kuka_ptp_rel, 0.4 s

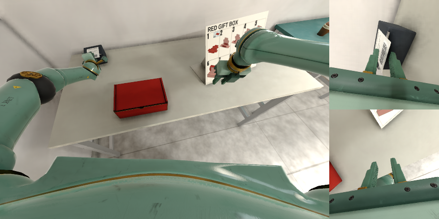R joints 95 53 -95 112 99 -91 88, 505 -236 153, 27 1 -96, 3 -100 -1, 30. L joints 77 32 -116 36 -8 -34 57, 753 482 77, 89 37 -26, -24 -10 -97, 24. Torso joints 319. Base. Camera 138 3 536, 48 2 -88, 4 -100 0

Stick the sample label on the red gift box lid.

R: PTP_REL {A1 0.03, A2 -0.05, A3 0.00, A4 -0.03, A5 0.04, A6 -0.04, A7 0.03}
L: PTP_REL {A1 0.13, A2 0.45, A3 0.12, A4 1.02, A5 0.26, A6 -0.61, A7 -0.19}
L: GRIP(0.0)
